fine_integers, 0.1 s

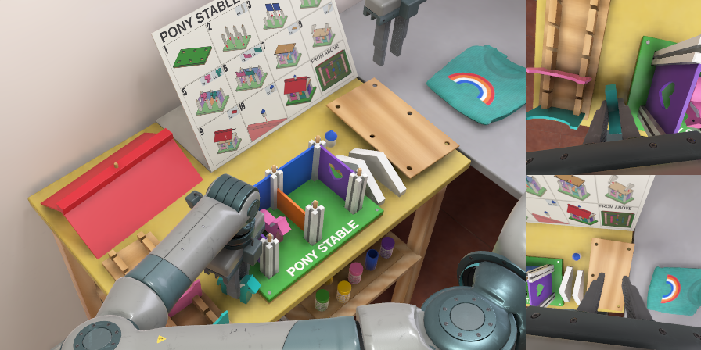R 598 -313 914, 0 0 -100, -13 -99 0, 37. L 487 228 757, 0 0 -100, 28 -96 0, 20. Base. Camera -26 666 1908, 45 -44 -78, -70 -71 0
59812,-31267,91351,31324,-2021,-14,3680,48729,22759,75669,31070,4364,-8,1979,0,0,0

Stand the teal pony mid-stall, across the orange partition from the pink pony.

59798,-31258,91364,31330,-2022,-14,3730,48675,22746,76587,31092,4228,-24,0,1,0,-3
